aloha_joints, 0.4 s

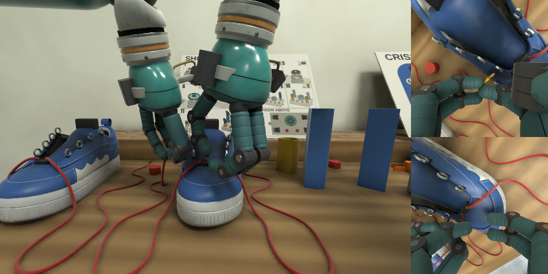R joints 114 52 -73 127 -100 80 65, 422 -9 79, 24 19 -95, -77 -56 -31, 18, tips 0 -18 130, 12 17 130, -12 17 130. L joints 112 57 -75 124 -104 81 -51, 472 55 72, 31 -11 -94, -79 -59 -19, 0, tips 0 7 129, 12 -4 131, -12 -3 130. Torso joints 376. Base. Head 0 10. Camera 187 0 156, 98 0 -17, 0 -100 0
[1.961, 0.994, -1.305, 2.157, -1.823, 1.419, -0.893, 0.00, 0.000, 0.007, 0.129, 0.012, -0.004, 0.131, -0.012, -0.003, 0.130, 1.981, 0.908, -1.266, 2.212, -1.754, 1.402, 1.138, 0.14, 0.000, -0.018, 0.130, 0.012, 0.017, 0.130, -0.012, 0.017, 0.130, 0.376, 0.000, 0.000, 0.000, 0.000, 0.175]

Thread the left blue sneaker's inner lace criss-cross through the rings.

[1.928, 1.020, -1.289, 2.187, -1.869, 1.370, -0.851, 0.00, 0.000, 0.005, 0.128, 0.012, -0.001, 0.129, -0.012, -0.002, 0.129, 1.977, 0.911, -1.264, 2.211, -1.752, 1.397, 1.133, 0.14, 0.000, -0.019, 0.130, 0.012, 0.017, 0.130, -0.012, 0.017, 0.130, 0.376, 0.000, 0.000, 0.000, 0.002, 0.175]
